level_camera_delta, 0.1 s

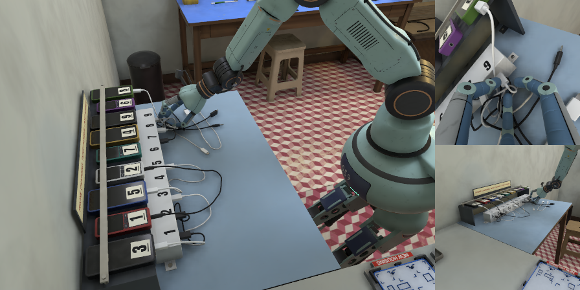R -166 636 856, -79 62 -6, 55 74 38, 27, tips 0 -21 146, 19 11 146, -19 12 146. Base. Camera 672, 0 66 75, 100 0 0

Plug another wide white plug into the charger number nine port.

R504496501500500500503t500500500i500500500m497502501 B500500500
